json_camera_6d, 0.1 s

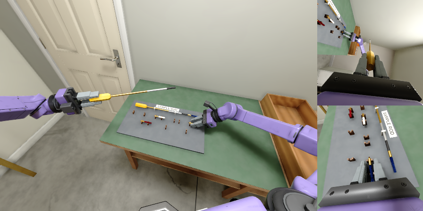R 203 101 733, -68 35 64, 26 -71 66, 24. L -240 -30 497, 98 -16 15, -2 -73 -68, 22. Base. Head -12 47. Camera 639, 0 -68 -73
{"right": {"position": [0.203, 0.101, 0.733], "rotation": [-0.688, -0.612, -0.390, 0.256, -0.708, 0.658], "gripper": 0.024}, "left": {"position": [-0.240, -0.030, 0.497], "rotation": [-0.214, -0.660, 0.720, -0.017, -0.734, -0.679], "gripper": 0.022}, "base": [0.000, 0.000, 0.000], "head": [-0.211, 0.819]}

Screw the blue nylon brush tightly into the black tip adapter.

{"right": {"position": [0.203, 0.101, 0.733], "rotation": [-0.689, -0.612, -0.390, 0.257, -0.708, 0.658], "gripper": 0.000}, "left": {"position": [-0.240, -0.030, 0.496], "rotation": [-0.214, -0.661, 0.720, -0.022, -0.733, -0.680], "gripper": 0.000}, "base": [0.000, 0.000, 0.000], "head": [-0.210, 0.819]}
